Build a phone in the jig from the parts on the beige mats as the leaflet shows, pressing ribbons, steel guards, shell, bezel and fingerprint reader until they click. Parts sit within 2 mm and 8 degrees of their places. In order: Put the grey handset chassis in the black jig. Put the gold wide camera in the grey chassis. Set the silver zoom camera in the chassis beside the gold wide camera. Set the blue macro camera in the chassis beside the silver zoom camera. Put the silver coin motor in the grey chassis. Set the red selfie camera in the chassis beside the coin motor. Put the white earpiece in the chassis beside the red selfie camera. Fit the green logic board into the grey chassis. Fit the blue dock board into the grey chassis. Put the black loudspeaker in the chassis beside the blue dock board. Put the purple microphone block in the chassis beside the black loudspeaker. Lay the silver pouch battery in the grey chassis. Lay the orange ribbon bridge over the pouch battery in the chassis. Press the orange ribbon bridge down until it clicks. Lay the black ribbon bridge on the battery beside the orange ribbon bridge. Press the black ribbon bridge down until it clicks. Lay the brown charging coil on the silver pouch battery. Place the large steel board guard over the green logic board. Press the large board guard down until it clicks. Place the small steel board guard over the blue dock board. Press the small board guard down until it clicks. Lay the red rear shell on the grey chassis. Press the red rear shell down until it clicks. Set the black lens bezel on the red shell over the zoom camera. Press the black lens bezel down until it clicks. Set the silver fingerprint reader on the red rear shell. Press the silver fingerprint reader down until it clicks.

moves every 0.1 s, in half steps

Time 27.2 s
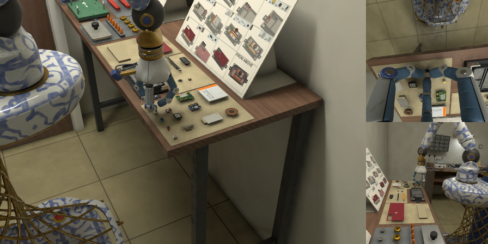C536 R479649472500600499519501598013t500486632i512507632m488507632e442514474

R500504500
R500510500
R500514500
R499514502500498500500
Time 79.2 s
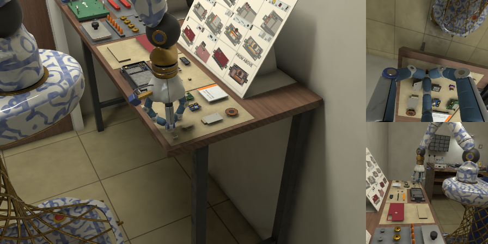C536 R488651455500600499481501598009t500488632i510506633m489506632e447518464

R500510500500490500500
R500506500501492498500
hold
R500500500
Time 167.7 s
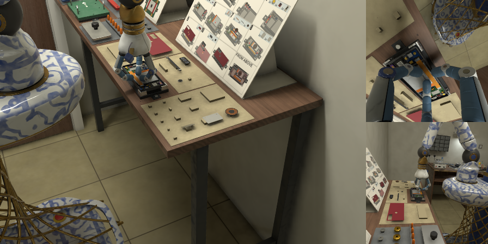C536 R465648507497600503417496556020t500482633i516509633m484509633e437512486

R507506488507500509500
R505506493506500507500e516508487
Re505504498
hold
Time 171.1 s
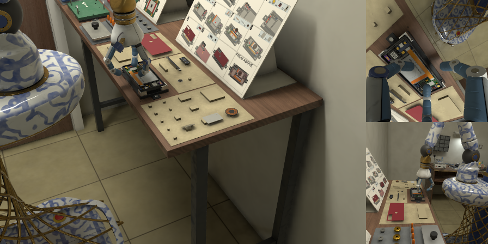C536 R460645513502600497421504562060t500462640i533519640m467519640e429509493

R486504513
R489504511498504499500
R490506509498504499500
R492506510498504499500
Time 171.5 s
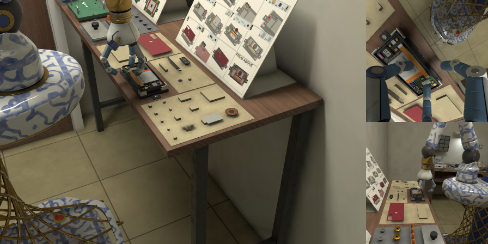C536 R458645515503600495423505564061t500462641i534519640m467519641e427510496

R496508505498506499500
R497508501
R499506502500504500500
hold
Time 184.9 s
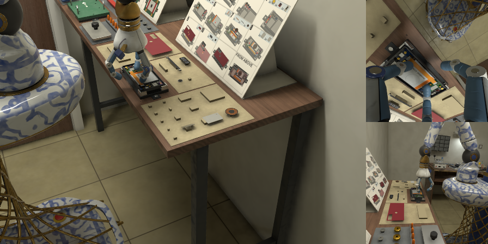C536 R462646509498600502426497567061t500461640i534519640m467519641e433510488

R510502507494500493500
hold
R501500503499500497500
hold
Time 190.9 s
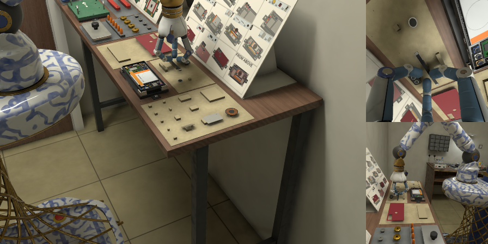C536 R491650537501600500417501555014t500483632i512507632m488507631e449527504

Rt500504499i496498498m504498498
R500500500t500501501i502501501m498501501
hold
hold
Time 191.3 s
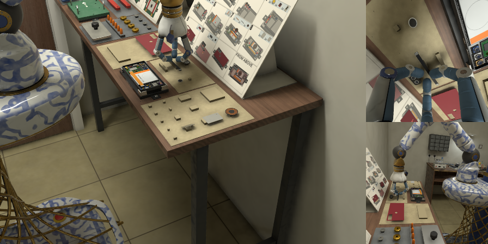C536 R491650537501600500417501555014t500484633i513508632m487508632e449527504

hold
R500504500
R500510500
R499512502
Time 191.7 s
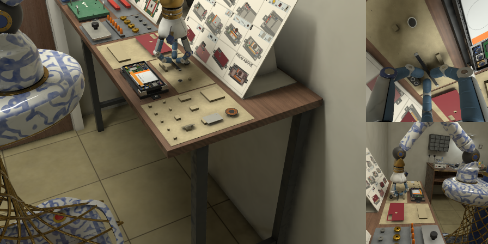C536 R491652537501600500417501555016t500484633i514508633m486508632e449527504

R499512502
R500510500
R500508500
hold
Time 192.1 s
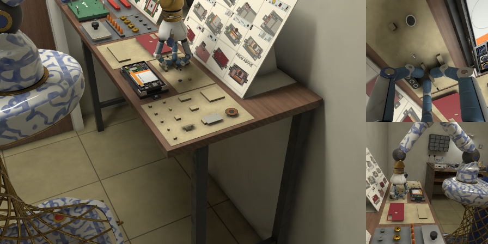C536 R491654537501600500417501555016t500484633i514508633m486508632e450528505

R500500500
hold
hold
Rt500505500i496497500m504498500
Rt500502499i497498499m502498499
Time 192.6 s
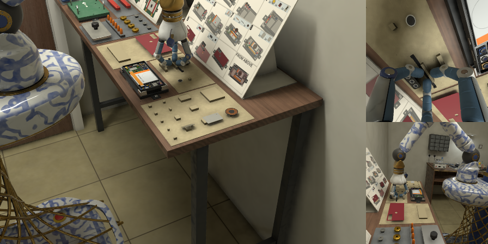C536 R491653537501600500417501555014t500485633i513508633m487508633e450528505

Rt500502500i498499500m501499500
Rt500501500i499500500m501499500
Rt500502499i498499499m502499499
Rt500500499i499500500m501500500
Rt500501499i498499499m502499499
hold
Rt500502500i498499499
hold
Rt500502499
Ri498498499
hold
Rm502500499
R500498500
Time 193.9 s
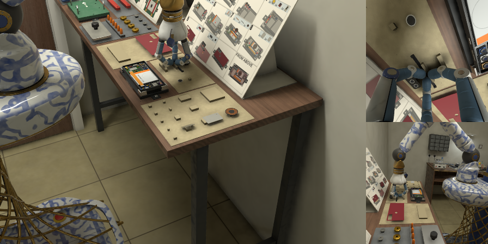C536 R491653537501600500417501555007t500488632i509506632m490505632e450528505

R500492500
R498486499
R494480493499500502500m501499500
R488478486t500500501i501501501m499500501
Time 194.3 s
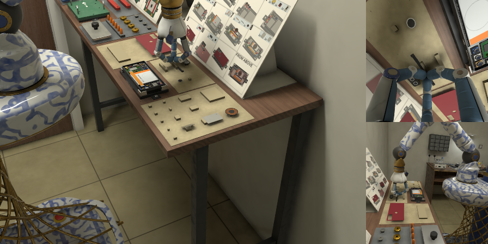C536 R491650537500600499417500555003t500490631i508504631m492505631e449527504

R485482483m499500502
hold
hold
R500500500
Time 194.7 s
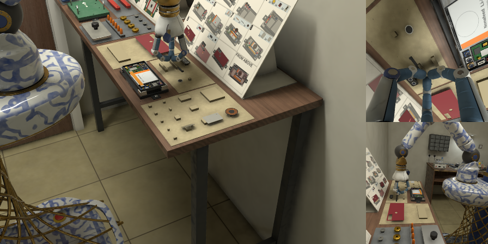C536 R489649535500600499417500555005t500489632i509505632m491505633e447524502

hold
R500492500500504500500
R500484500500510500500
R500470500500516500500
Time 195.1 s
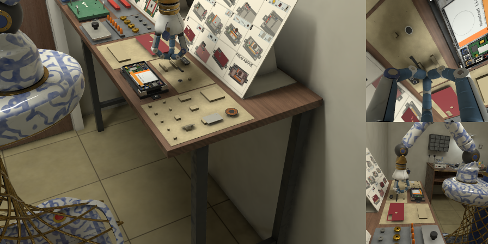C536 R489646535500600499419500559005t500489632i509505632m491505633e446524502

R498456499500520500500t500499501i501501501m499501500
R503440497500522500500t500497501i503501501m498501500
R505428493500522500500t500497500i503501500
R518452484500522500500
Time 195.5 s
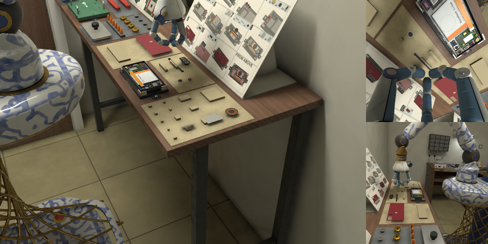C536 R490634534500600500430501571010t500487633i511506633m489506633e441518499

R533496473500522500500
R538540471500522500500
R530564476500524500500
R517568485500524500500
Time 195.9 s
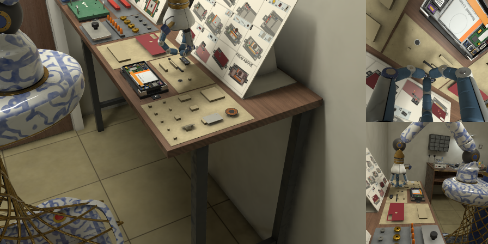C536 R496643528500600499443500582011t500486632i512506632m489506633e445522499

R509560493501522498500
R505546498501520498500
R501532498500516500500
R501518498500510500500
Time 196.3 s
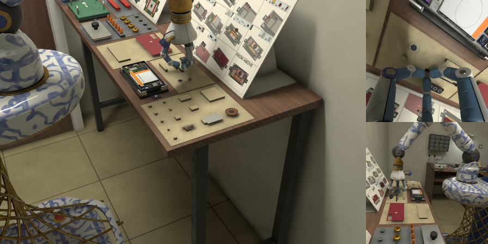C536 R497651528500600499454500589011t500486632i512506632m489506633e450527502

hold
hold
hold
hold
R500504500500504500500
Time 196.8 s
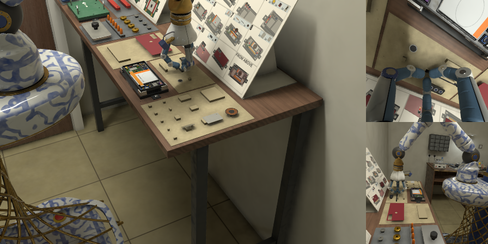C536 R497652528500600500455500589011t500486632i512506632m489506633e450528502

R499508502500508500500
R499512502500512500500
R500512500500514500500
R500510500501514498500
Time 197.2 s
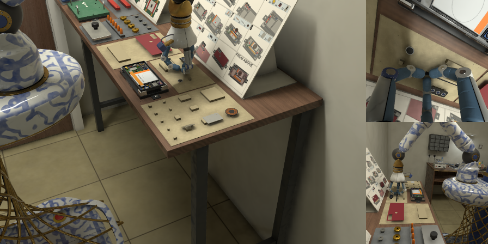C536 R497654528500600500463500593011t500486632i512506632m489506633e451529504

R500506500501510498500
R500502500500506500500
hold
hold
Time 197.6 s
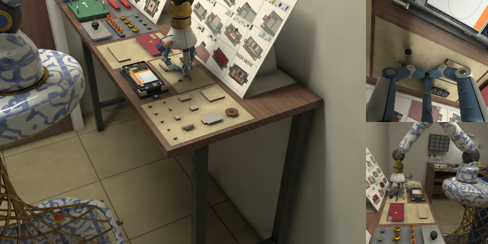C536 R497655528501600500467500594011t500486632i512506632m489506633e451529504

hold
Rt500505500i496498500m505497500
hold
Rt500505500i496498500m505497500
Rt500505500i496498500m505497499
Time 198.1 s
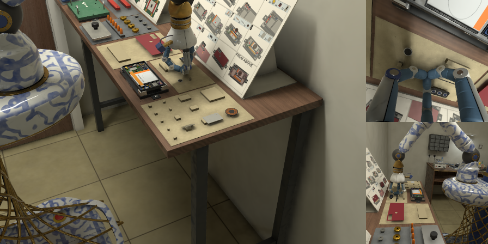C536 R497655528501600500467500594002t500491633i509505633m493504634e451529504

Rt500501500i499500500m501499499
Rt500503497i495497496m505497495
Rt500506495i492495493m509495492
Rt500508494i489494491m512493490
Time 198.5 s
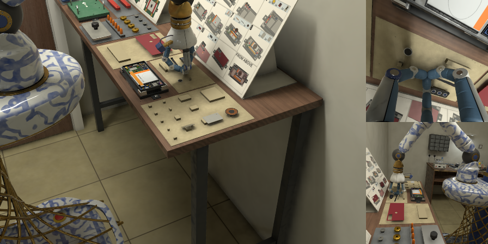C536 R497655528501600500467500594001t500491633i508505633m493504633e451529504

hold
hold
R500498500
R500492500m512494490
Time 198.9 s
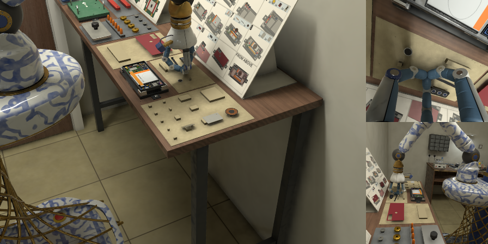C536 R497655528501600500467500594001t500491633i508505633m493504633e451529504

R500484500
R490478502
R476474510
R458476517
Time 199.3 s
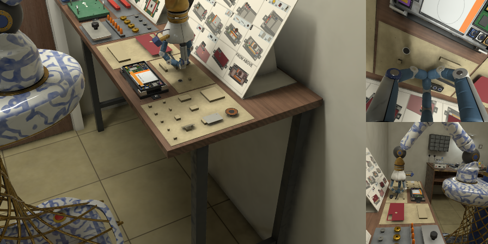C536 R494650529501600500467500594001t500491633i508505633m493504633e448526504

R442482523
R428488531
R415494536
R406498538499502502500
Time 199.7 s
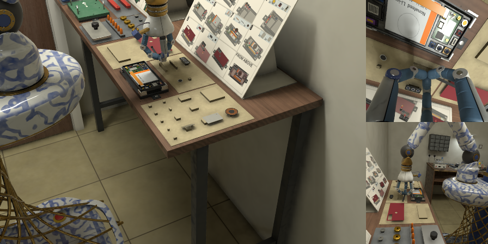C536 R479648536501600500467501594001t500491633i508505633m493504633e440521506

R403500539e446482529
R413502537
R427506530
R448508521
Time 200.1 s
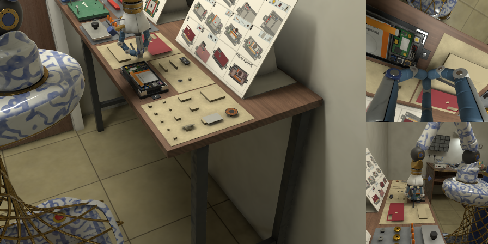C536 R461649543501600499468501595001t500491633i508505633m493504633e430518512

R466512514
R482510507
hold
hold
hold
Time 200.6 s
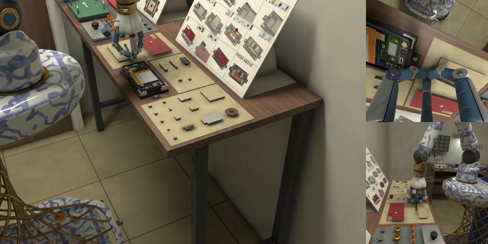C536 R458650544500600499468501595001t500491633i508505633m493504633e428518514

R500500500i490493491m513495490
hold
hold
R500506500500494500500
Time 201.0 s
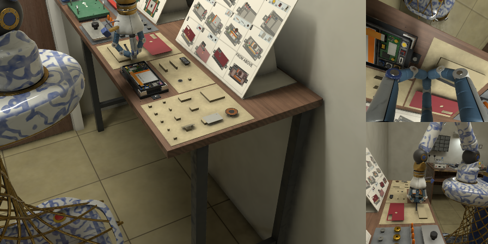C536 R458650544500600500467501595001t500491633i508505633m493504633e428518514

R500510500500488500500
R502510501500486500500
R500506500500486500500
R500502500501490498500
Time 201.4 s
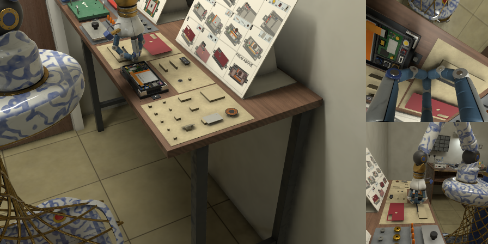C536 R458652544500600499458501591001t500491633i508505633m493504633e430519514

R500500500
R500500500500500500500
hold
hold
Rt500506496i492494494m510497493
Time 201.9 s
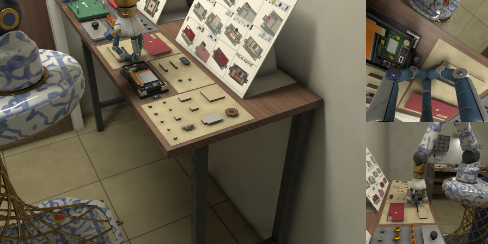C536 R458652544501600500458501591001t500491633i508505633m493504633e430519514

Rt500502499i497498498m504499498
Rt500499500i501500500m499500500
Rt500498500i501501500m499501500
Rt500497500i502501500m498501500
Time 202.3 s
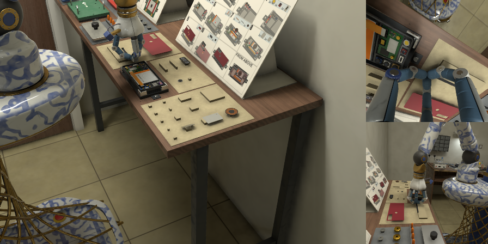C536 R458652544501600500458501591003t500491633i508505633m492504633e430519514

Rt500494500i505503500m494503500
Rt500490500i509505500m490506500
Ri507504500
Rm495503500
